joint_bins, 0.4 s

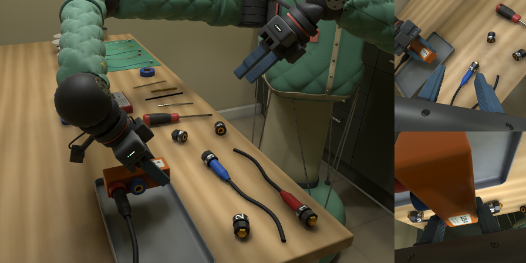R joints 105 50 -114 77 -43 87 -103, 848 -376 71, -30 49 -82, -85 -53 0, 44. L joints 83 17 -65 104 -93 71 -39, 703 -224 229, 8 -66 -74, -81 39 -44, 48. Torso joints 513. Camera 1427 -210 493, -86 -14 -48, -16 99 1

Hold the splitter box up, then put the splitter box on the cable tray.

122 128 124 131 123 117 124 78 128 128 128 128 128 128 128 111 129
